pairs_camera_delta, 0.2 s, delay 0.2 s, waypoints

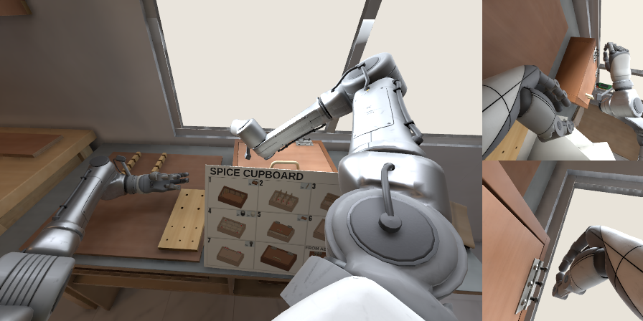R 30 -125 851, 46 -6 89, -84 -34 41, 0, tips 18 40 122, 19 59 123, 7 48 73, -11 44 65. L -205 57 648, 92 -12 -36, -38 -15 -91, 24, tips 15 -30 134, 26 -70 135, 6 -70 136, -11 -44 71. Base. Head -41 39. Camera 590, 0 -77 -63

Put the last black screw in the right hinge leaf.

R: position x=+0 y=-17 z=-15 rotation rx=+0.0 ry=+0.1 rz=+0.0 grip=+6 thumb thumb_x=-1 thumb_y=-5 thumb_z=+0 index index_x=-1 index_y=+7 index_z=+0 middle middle_x=-1 middle_y=+0 middle_z=+2 ring ring_x=+0 ring_y=-1 ring_z=+5 | L: position x=+0 y=-1 z=+0 grip=+1 thumb thumb_x=+0 thumb_y=+0 thumb_z=+0 middle middle_x=+0 middle_y=-1 middle_z=-1 ring ring_x=+0 ring_y=+0 ring_z=-1 | base forward=+0 left=+0 turn_left=+0.0 | head pan=+0.2 tilt=+0.0
